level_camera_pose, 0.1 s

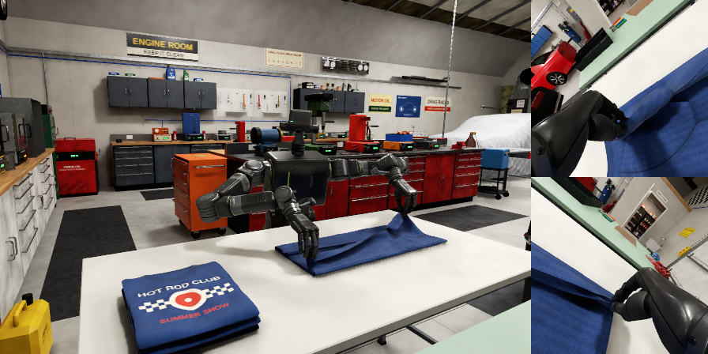R 157 427 1041, 13 96 -25, 44 -28 -85, 0, tips 16 38 125, 21 53 126, 6 53 127, -13 47 122, -28 49 109. L 580 365 1343, 1 100 -3, -49 3 87, 0, tips 15 -41 125, 22 -55 126, 2 -49 125, -12 -47 122, -27 -49 109. Base. Camera 1287, 0 16 99, 100 -1 0
R539607510513596475544472415000t500500500i500500500m500500500r500500500l500500500 L645591586501600497451503587000t500500500i500500500m500500500r500500500l500500500 B500500500

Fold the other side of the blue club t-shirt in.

R539609512513595473544470415000t504537481i498476489m499488493 L643596590500600501447499585000t505463480i497522490m502509495
